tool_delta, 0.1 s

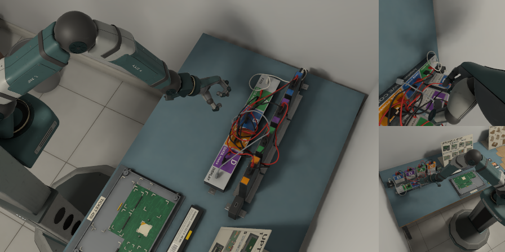R 29 1258 713, 60 69 -41, 51 7 86, 22, tips 17 21 107, 17 72 108, 6 44 74. Base. Camera 1431, -7 89 45, 100 7 0

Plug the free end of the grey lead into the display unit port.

R469518521501502504501t500500500i500500500m500500500 B500500500
